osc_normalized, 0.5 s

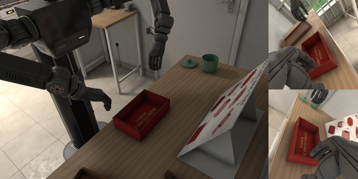R 446 -169 165, 0 0 -100, 43 90 0, 41, tips 12 12 104, 18 66 105, 3 66 105, -11 66 102, -23 68 92. L 457 188 167, 0 0 -100, -21 98 0, 35, tips 13 -15 104, 18 -63 105, 3 -63 105, -11 -63 102, -24 -65 92. Base. Camera 956 -491 682, -55 57 -61, 77 63 -10

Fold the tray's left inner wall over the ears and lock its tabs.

[0.003, 0.004, -0.001, 0.000, 0.000, 0.000, -0.01, 0.000, 0.000, 0.000, 0.000, 0.000, 0.000, 0.000, 0.000, 0.000, 0.000, 0.000, 0.000, 0.000, 0.000, 0.000, 0.003, 0.004, -0.002, 0.000, 0.000, 0.000, 0.14, 0.000, 0.000, 0.000, 0.000, 0.000, 0.000, 0.000, 0.000, 0.000, 0.000, 0.000, 0.000, 0.000, 0.000, 0.000, 0.000, 0.000, 0.000]
